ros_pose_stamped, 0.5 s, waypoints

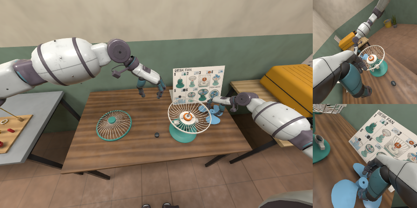R 657 -483 53, -1 1 -100, 87 49 0, 54, tips 21 21 153, 34 95 154, 9 95 154. L 584 -7 337, 1 -1 -100, 5 100 0, 59, tips 21 -18 153, 33 -97 154, 9 -97 155. Camera 169 -6 759, 64 -5 -77, -7 -100 0
right_pose: {position: {x: 0.6572, y: -0.4833, z: 0.0532}, orientation: {x: -0.507, y: -0.862, z: -0.003, w: 0.006}}
right_gripper: {position: 0.0537}
right_thumb: {thumb_x: 0.0214, thumb_y: 0.0209, thumb_z: 0.1535}
right_index: {index_x: 0.0336, index_y: 0.0950, index_z: 0.1545}
right_middle: {middle_x: 0.0093, middle_y: 0.0951, middle_z: 0.1541}
left_pose: {position: {x: 0.5842, y: -0.0066, z: 0.3372}, orientation: {x: 0.025, y: 1.000, z: -0.002, w: 0.004}}
left_gripper: {position: 0.0586}
left_thumb: {thumb_x: 0.0211, thumb_y: -0.0183, thumb_z: 0.1534}
left_index: {index_x: 0.0332, index_y: -0.0974, index_z: 0.1545}
left_middle: {middle_x: 0.0090, middle_y: -0.0972, middle_z: 0.1547}

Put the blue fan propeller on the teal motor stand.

right_pose: {position: {x: 0.6573, y: -0.4835, z: 0.0472}, orientation: {x: -0.507, y: -0.862, z: 0.001, w: 0.003}}
right_gripper: {position: 0.0492}
right_thumb: {thumb_x: 0.0214, thumb_y: 0.0249, thumb_z: 0.1535}
right_index: {index_x: 0.0336, index_y: 0.0920, index_z: 0.1545}
right_middle: {middle_x: 0.0093, middle_y: 0.0921, middle_z: 0.1541}
left_pose: {position: {x: 0.5842, y: -0.0065, z: 0.3371}, orientation: {x: 0.025, y: 1.000, z: -0.003, w: 0.004}}
left_gripper: {position: 0.0584}
left_thumb: {thumb_x: 0.0212, thumb_y: -0.0184, thumb_z: 0.1535}
left_middle: {middle_x: 0.0090, middle_y: -0.0973, middle_z: 0.1547}
